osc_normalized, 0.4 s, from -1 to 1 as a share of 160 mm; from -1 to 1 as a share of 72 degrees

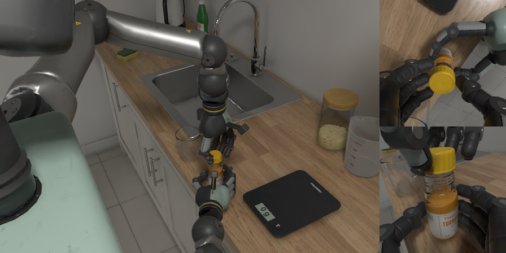R 485 382 49, 55 82 -15, 83 -56 0, 36, tips 0 -28 145, 23 26 147, 0 25 146, -23 25 147. L 489 385 126, 0 0 -100, -90 -43 0, 34, tips 0 26 145, 23 -21 146, 0 -26 147, -23 -19 146. Camera 123 -301 790, 32 74 -59, 90 -44 -7

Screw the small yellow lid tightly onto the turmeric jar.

[0.000, 0.000, 0.000, 0.000, 0.000, 0.000, 0.66, 0.000, 0.000, 0.000, 0.000, 0.000, 0.000, 0.000, 0.000, 0.000, 0.000, 0.000, 0.000, 0.001, -0.002, -0.027, 0.000, 0.000, 0.000, 0.70, 0.000, 0.013, 0.006, 0.000, -0.009, 0.000, 0.000, -0.014, 0.005, 0.000, 0.000, 0.000]
